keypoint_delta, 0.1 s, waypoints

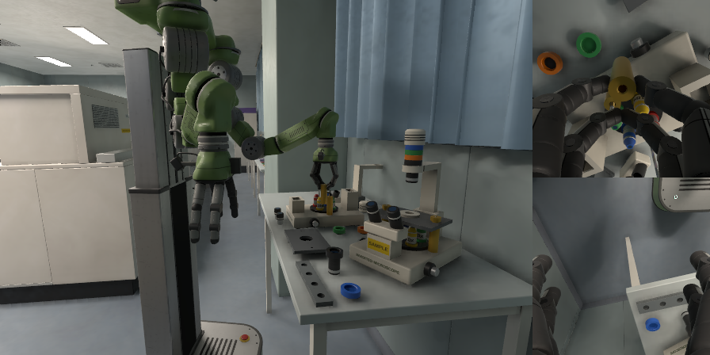R -104 189 552, 0 100 0, 14 0 99, 126, tips 18 -74 147, 18 74 147, -18 74 147, -18 -74 147. L 226 221 1063, 0 100 -1, -90 1 44, 16, tips 19 16 146, 18 -16 145, -18 -4 146, -18 6 146. Base. Camera 1195, 0 17 99, 100 2 0

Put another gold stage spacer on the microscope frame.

R500500501500499499500499499 L500455573509500491488500514t500481491i500527486m500526484r500474484 B500499500
